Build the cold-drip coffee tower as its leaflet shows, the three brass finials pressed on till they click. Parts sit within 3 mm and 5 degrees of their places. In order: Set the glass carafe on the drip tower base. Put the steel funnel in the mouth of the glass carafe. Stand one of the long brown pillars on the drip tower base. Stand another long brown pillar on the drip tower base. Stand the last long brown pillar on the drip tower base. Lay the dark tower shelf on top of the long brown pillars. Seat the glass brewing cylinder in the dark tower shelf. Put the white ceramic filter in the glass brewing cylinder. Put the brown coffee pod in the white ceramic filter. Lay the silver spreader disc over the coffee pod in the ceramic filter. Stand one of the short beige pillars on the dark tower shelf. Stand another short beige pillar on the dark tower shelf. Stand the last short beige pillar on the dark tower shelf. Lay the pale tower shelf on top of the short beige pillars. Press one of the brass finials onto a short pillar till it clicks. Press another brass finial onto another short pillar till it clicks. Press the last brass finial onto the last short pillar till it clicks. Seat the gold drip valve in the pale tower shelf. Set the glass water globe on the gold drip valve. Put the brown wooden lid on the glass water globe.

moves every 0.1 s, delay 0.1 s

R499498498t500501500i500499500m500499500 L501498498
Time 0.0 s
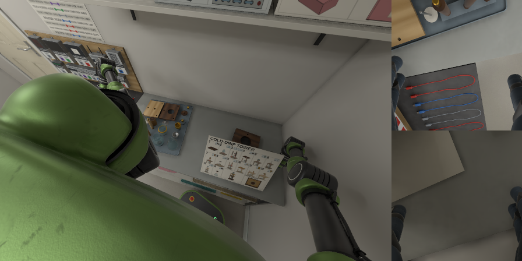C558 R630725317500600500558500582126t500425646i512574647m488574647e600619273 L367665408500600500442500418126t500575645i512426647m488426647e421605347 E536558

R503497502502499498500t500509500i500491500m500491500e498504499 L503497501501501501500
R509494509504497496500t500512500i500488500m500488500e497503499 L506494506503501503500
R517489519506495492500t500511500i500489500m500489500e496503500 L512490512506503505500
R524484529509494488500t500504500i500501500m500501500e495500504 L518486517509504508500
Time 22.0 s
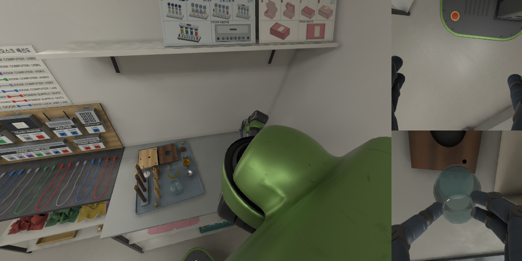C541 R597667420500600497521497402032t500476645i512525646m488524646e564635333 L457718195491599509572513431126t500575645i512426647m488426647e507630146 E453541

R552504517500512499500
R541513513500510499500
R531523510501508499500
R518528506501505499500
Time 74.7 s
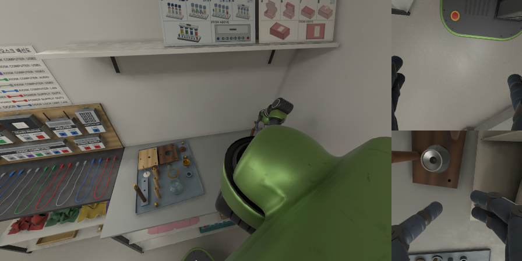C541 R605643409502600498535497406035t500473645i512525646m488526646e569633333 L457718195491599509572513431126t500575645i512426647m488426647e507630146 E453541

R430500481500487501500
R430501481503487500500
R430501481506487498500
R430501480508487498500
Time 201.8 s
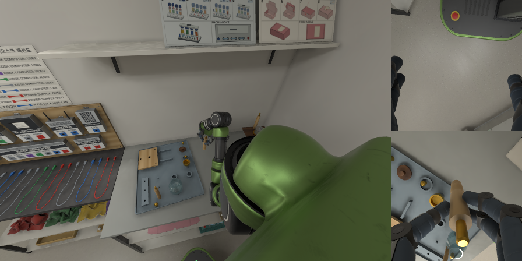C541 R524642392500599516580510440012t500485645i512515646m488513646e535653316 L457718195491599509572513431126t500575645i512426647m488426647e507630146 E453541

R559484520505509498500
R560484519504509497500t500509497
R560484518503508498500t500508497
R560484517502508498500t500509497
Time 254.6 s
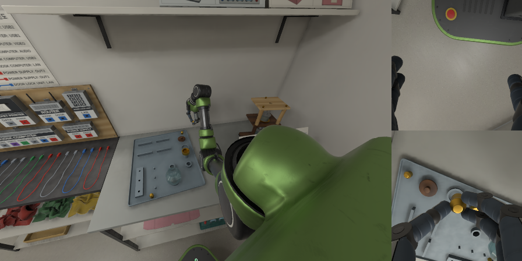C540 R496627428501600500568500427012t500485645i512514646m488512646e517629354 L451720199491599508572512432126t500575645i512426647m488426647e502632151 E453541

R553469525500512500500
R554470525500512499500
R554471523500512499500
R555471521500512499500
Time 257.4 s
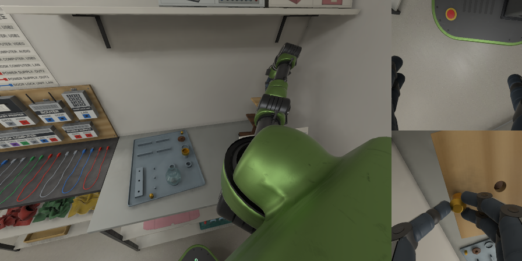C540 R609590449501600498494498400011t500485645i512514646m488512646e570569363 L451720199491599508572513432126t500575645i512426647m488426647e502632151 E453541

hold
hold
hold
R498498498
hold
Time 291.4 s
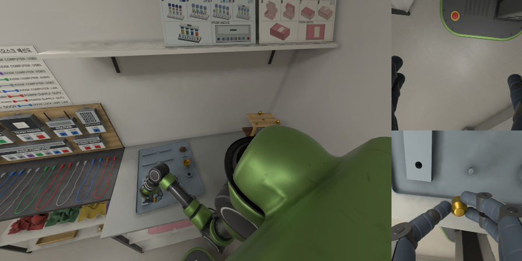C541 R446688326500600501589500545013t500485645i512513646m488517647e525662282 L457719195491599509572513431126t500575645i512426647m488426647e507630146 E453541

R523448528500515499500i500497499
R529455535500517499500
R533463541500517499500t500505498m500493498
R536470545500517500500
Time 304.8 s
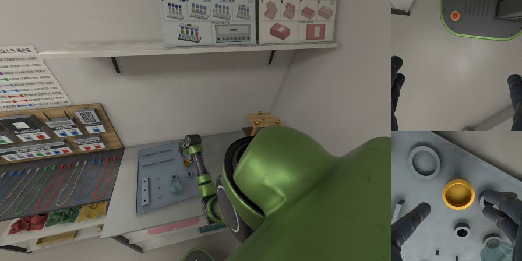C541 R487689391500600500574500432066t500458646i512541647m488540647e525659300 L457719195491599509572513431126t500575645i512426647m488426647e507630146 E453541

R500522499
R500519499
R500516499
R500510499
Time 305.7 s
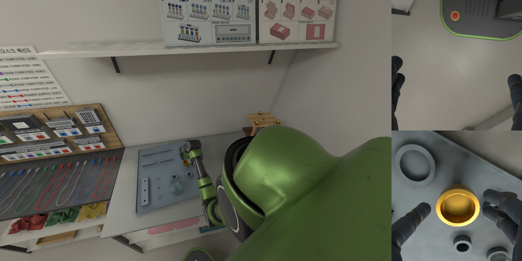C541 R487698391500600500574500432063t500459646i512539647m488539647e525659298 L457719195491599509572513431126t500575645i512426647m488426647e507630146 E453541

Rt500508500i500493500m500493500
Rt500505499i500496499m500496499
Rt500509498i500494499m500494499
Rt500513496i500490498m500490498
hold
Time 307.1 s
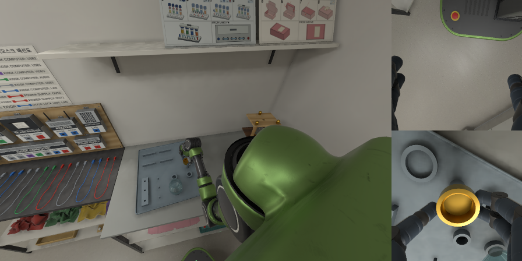C541 R487689391500600500574500433044t500469645i512531647m488530647e524659301 L457719195491599509572513431126t500575645i512426647m488426647e507630146 E453541

R513439507500501500500
R523443512
R532448518499502500500
R541456523499502500500
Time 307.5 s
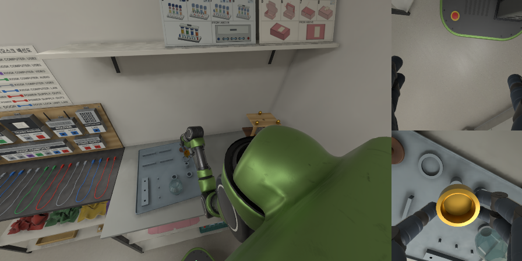C541 R493669394500600500573500432044t500469645i512531647m488530647e524655310 L457719195491599509572513431126t500575645i512426647m488426647e507630146 E453541

R546462526499502499500
R549467527500502499500
R550468528500502499500
R550468528500502500500
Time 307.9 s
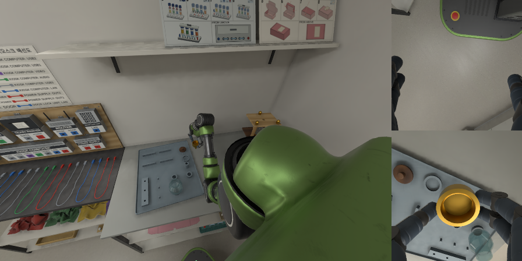C541 R509656403500600500571500430044t500469645i512531647m488530647e529649323 L457719195491599509572513431126t500575645i512426647m488426647e507630146 E453541

R550468527500502500500
R551468526500502500500
R551468524500502499500
R552467522500502499500
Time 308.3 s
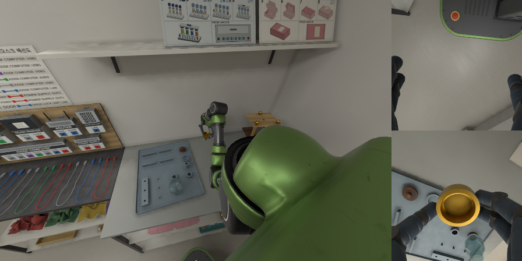C541 R527645413500600499570500428044t500469645i512531647m488530647e536641334 L457719195491599509572513431126t500575645i512426647m488426647e507630146 E453541

R553467520501502499500
R554467518503502499500
R554467516505502499500
R555467513506502499500
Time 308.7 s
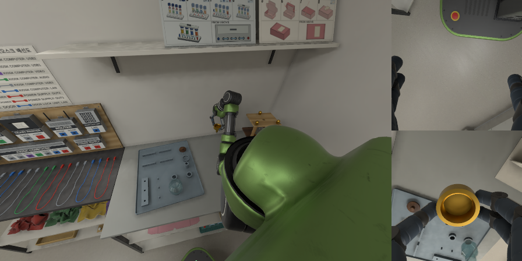C541 R546634420501600501568500427044t500469645i512531647m488530647e546633342 L457719194491599509572513431126t500575645i512426647m488426647e507630146 E453541

R555467511506502499500
R556468509506502498500
R555468507506502497500
R556468505506502497500
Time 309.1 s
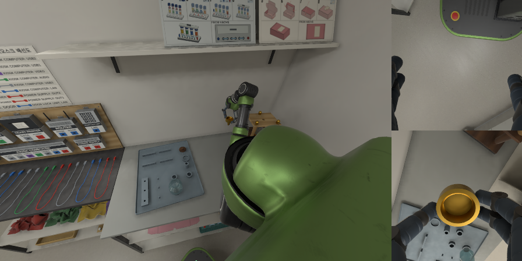C541 R565623425502600508566504425044t500469645i512531647m488530647e557625346 L457719194491599509572513431126t500575645i512426647m488426647e507630146 E453541

R556468503506502497500
R557468501505503497500
R557468500504503497500
R556468500503502497500
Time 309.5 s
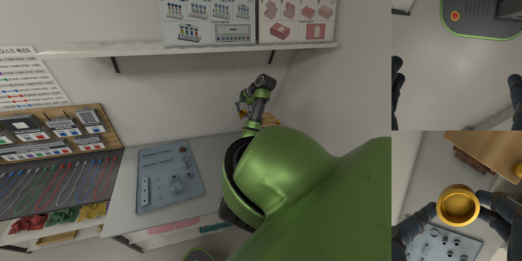C541 R585612426506599514564507424044t500469645i512531647m488530647e568616348 L457719194491599509572513431126t500575645i512426647m488426647e507630146 E453541

R555469500501502498500
R552473500499502499500
R548478500496502501500
R542489501491501503500
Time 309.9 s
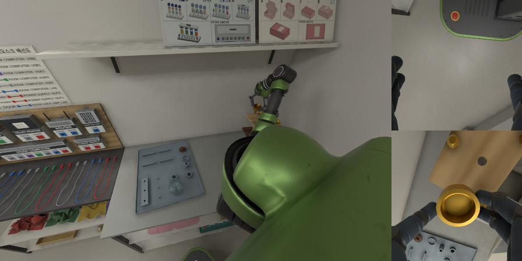C541 R605602426508599514562506422044t500469645i512531647m488530647e578603349 L457719194491599509572513431126t500575645i512426647m488426647e507630146 E453541

R536501501487501506500
R527517500489501505500
R518529499493501503500
R509532499
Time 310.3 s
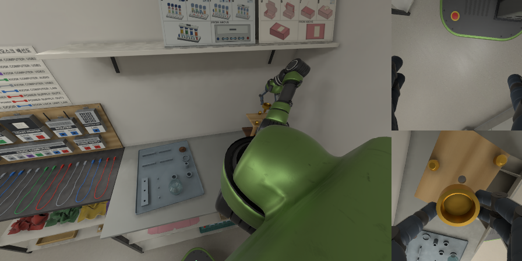C541 R617604427502600500561499421044t500469645i512531647m488530647e584591350 L457719195491599509572513431126t500575645i512426647m488426647e507630146 E453541

R503527499
R500515499500500500500
R499506499
hold
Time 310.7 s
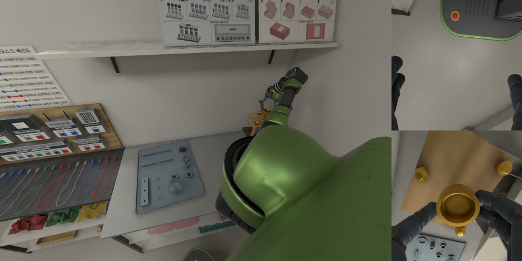C541 R619613426501600499561498421044t500469645i512531647m488530647e584594349 L457719194491599509572513431126t500575645i512426647m488426647e507630146 E453541

hold
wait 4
R498498498
hold
hold
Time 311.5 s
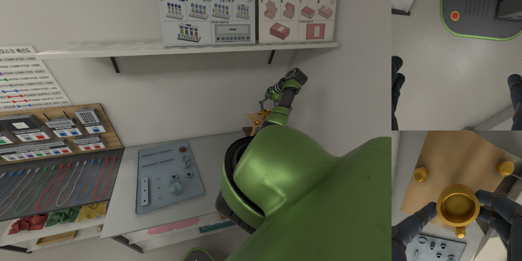C541 R619614426501600499561498421044t500469645i512531647m488530647e584594349 L457719194491599509572513431126t500575645i512426647m488426647e507630146 E453541

hold
hold
R499500499
R499501499
R499502499
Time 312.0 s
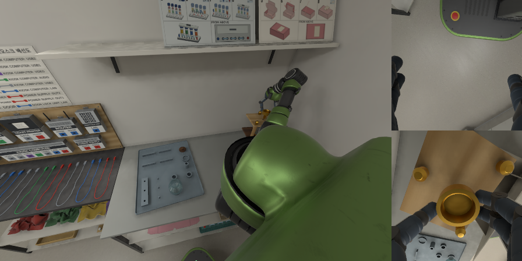C541 R618614426501600499561498421044t500469645i512531647m488530647e584595349 L457719194491599509572513431126t500575645i512426647m488426647e507630146 E453541

R500502499
R500502499
R499503499
R499503499
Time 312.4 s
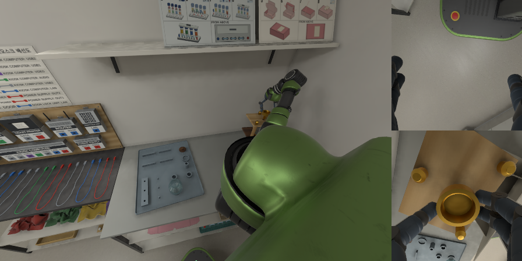C541 R619615426501600499561498421044t500469645i512531647m488530647e584595349 L457719194491599509572513431126t500575645i512426647m488426647e507630146 E453541

R499503499
R499503498
R499505498
R499506498
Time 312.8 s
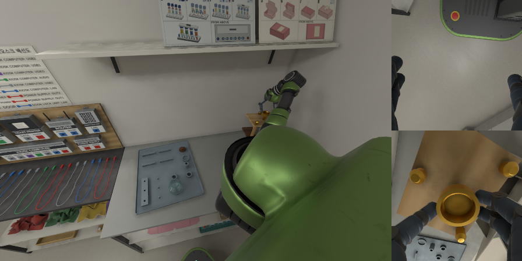C541 R619617426501600499561498421044t500469645i512531647m488530647e583597349 L457719194491599509572513431126t500575645i512426647m488426647e507630146 E453541

R499506499
R499506499
R499505499
R499505499
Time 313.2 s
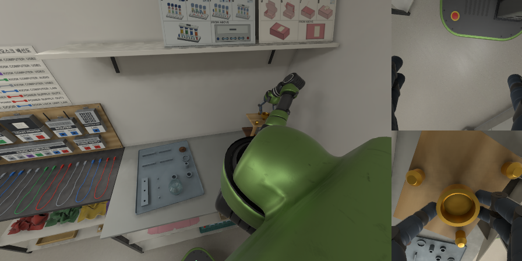C541 R618620426501600499561498421044t500469645i512531647m488530647e583598348 L457719194491599509572513431126t500575645i512426647m488426647e507630146 E453541

R499505499
R499506499
R499506499
R499506499
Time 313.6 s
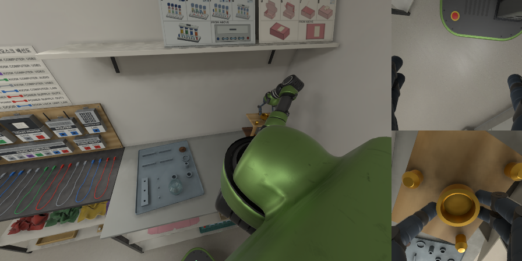C541 R619622426501600499561498421044t500469645i512531647m488530647e583599348 L457719194491599509572513431126t500575645i512426647m488426647e507630146 E453541

R499506499
R499506499
R499505499501500499500
R499504499
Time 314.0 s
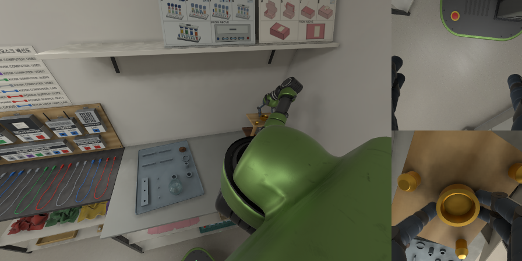C541 R619625426501600499561498421044t500469645i512531647m488530647e582601347 L457719194491599509572513431126t500575645i512426647m488426647e507630146 E453541

R499503499
R499501499500500500500
hold
hold
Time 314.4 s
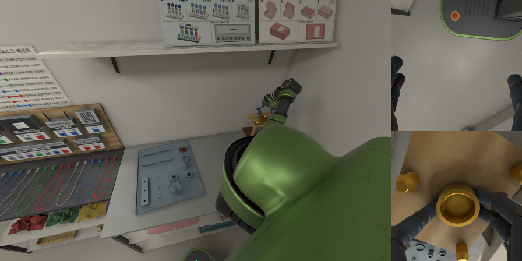C541 R619626426502600499561498421044t500469645i512531647m488530647e582602347 L457719194491599509572513431126t500575645i512426647m488426647e507630146 E453541

Rt500509499i500491498m500492498
Rt500503500i500497500m500497500
Rt500499500i500501500m500501500
Rt500498500i500502500m500502500
Rt500497500i500504500m500504500
R499500499t500496500i500504500m500504500
Rt500492500i500508500m500508500
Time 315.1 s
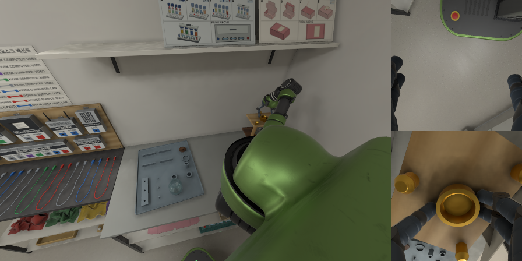C541 R619626426502600499561499421051t500466645i512534647m488533647e582602347 L457719195491599509572513431126t500575645i512426647m488426647e507630146 E453541

Rt500491500i500506500
Rt500491500
Rt500493500
R499498499
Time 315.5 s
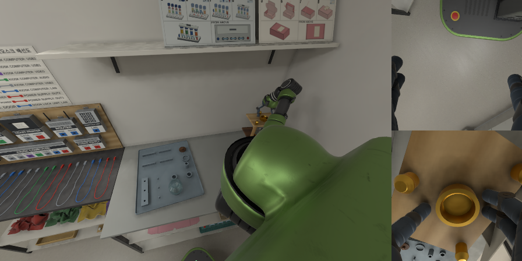C541 R619626426502600499561499421066t500457645i512539647m488540647e582602347 L457719195491599509572513431126t500575645i512426647m488426647e507630146 E453541

R499489499t500498500
R499478499t500501500
R496464497t500504500
R492457495501499500500t500503500i500501500m500501500
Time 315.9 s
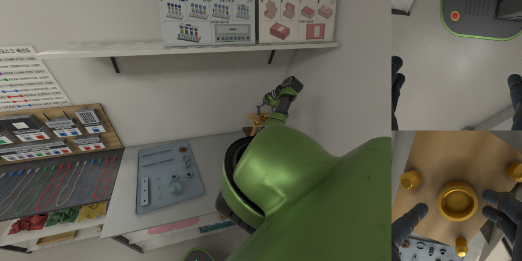C541 R618620426502600499561499421067t500456645i512540647m488540647e583599348 L457719194491599509572513431126t500575645i512426647m488426647e507630146 E453541

R487461492506498497500
R482471489512498494500
R475484484516497492500i500501500
R467493479518497492500
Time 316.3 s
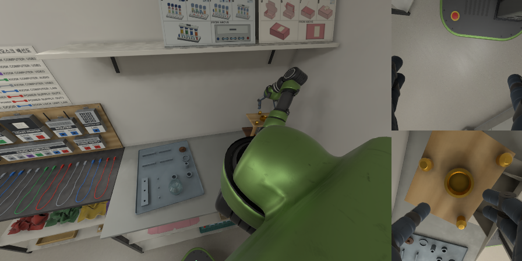C541 R613609423508599512563504422066t500457645i512540647m488540647e581606346 L457719194491599509572513431126t500575645i512426647m488426647e507630146 E453541

R459503474517496493500
R453510471515495495500
R449516469512494497500
R446518468510494498500
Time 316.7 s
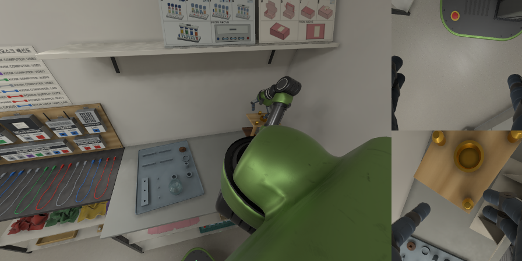C541 R598611415514594531568514428066t500457645i512541647m488540647e572626338 L457719194491599509572513431126t500575645i512426647m488426647e507630146 E453541

R444520467508494500500
R444520467506494501500
R444520467504493502500
R445519468502493503500
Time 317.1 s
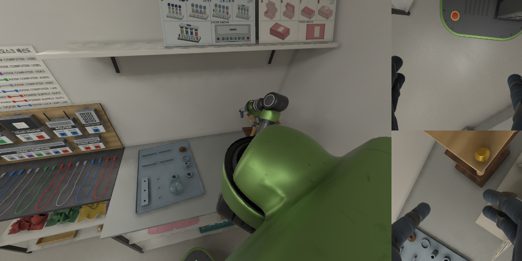C541 R578617404512591541573520435066t500457645i512541647m488540647e561641327 L457719195491599509572513431126t500575645i512426647m488426647e507630146 E453541

R445519468501493504500
R445519468500493504500
R445519468499493505500
R445519468497493505500
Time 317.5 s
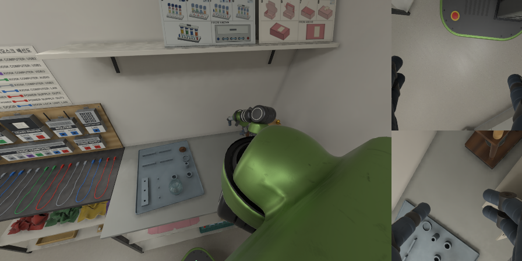C541 R559624393504590542577524441066t500457645i512541647m488540647e551651317 L457719195491599509572513431126t500575645i512426647m488426647e507630146 E453541

R445519469496493506500
R445519469495492506500
R445519469494492506500
R446518468492493506500
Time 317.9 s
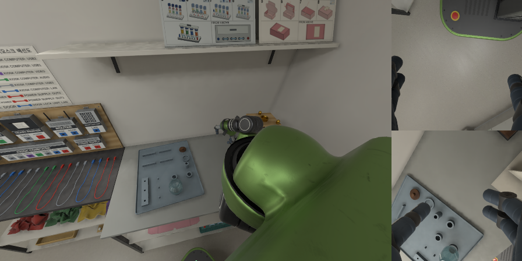C541 R540631382495592538581526447066t500457645i512541647m488540647e542656307 L457719195491599509572513431126t500575645i512426647m488426647e507630146 E453541

R446518469491493506500
R446518469490493506500
R445518469489493505500
R445519469488493504500
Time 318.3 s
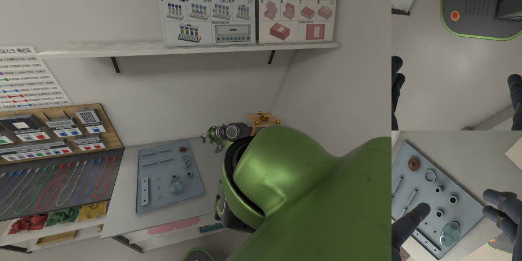C541 R520638371486595526583526451066t500457645i512541647m488540647e535659299 L457719195491599509572513431126t500575645i512426647m488426647e507630146 E453541

R445519469487494503500
R445518470487494502500
R445518470487494500500
R445518470487494499500
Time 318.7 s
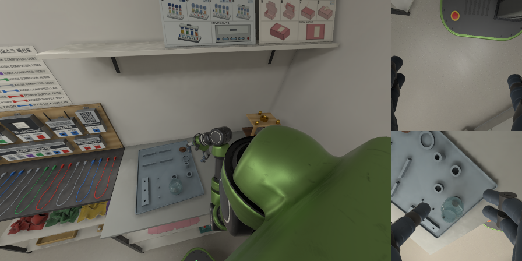C541 R501645361483598510586520453066t500457645i512541647m488540647e530661293 L457719195491599509572513431126t500575645i512426647m488426647e507630146 E453541

R445520470487494498500
R447523470489494498500
R451531473493494499500
R458539476496495501500
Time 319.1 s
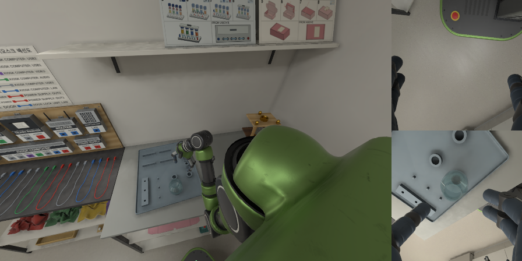C541 R482653350486599495590511458066t500457645i512541647m488540647e527661289 L457719195491599509572513431126t500575645i512426647m488426647e507630146 E453541

R470547482499496502500
R481550488500497502500
R491543494
R497533498
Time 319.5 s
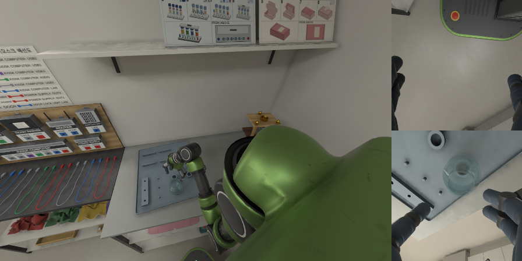C541 R473669345485599493592511461066t500457645i512541647m488540647e531662278 L457719195491599509572513431126t500575645i512426647m488426647e507630146 E453541

R500519500
hold
hold
hold
